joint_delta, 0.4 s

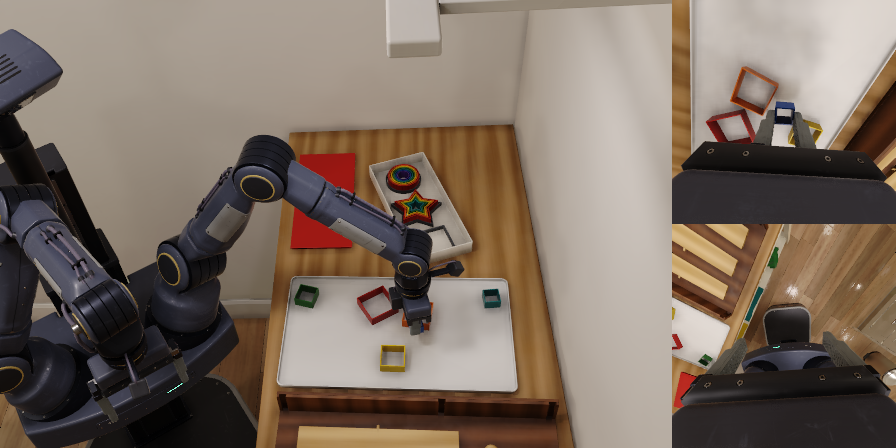R joints 92 -49 94 77 29 98 8, 377 6 311, 0 0 -100, 0 -100 0, 110. L joints 15 25 -36 91 0 54 21, 372 527 62, 0 0 -100, 92 -38 0, 25. Torso joints 502. Base. Camera 1091 2 1358, -60 31 -74, 53 84 -8

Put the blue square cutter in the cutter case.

R501500500500500500500500 L612473490458529542384494 B500500500
